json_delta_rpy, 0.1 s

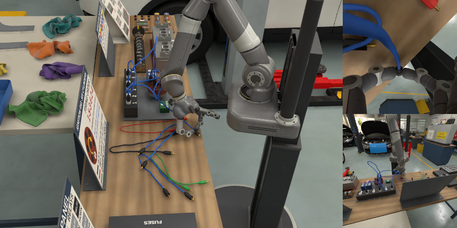R 293 70 23, -42 -1 -91, -61 -74 29, 9, tips 0 -19 158, 30 113 166, 0 14 161, -30 114 166. Base. Camera 198 1501 1171, 11 -79 -60, -99 -17 3

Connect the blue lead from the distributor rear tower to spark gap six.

{"arm": {"position": {"x": -0.4, "y": 1.6, "z": 4.9}, "grip": 0.00, "thumb": {"thumb_x": 0.0, "thumb_y": -3.0, "thumb_z": 2.1}, "index": {"index_x": 0.0, "index_y": -2.5, "index_z": 1.4}, "middle": {"middle_x": 0.0, "middle_y": 4.9, "middle_z": 3.6}, "ring": {"ring_x": 0.0, "ring_y": -2.0, "ring_z": 1.6}}}
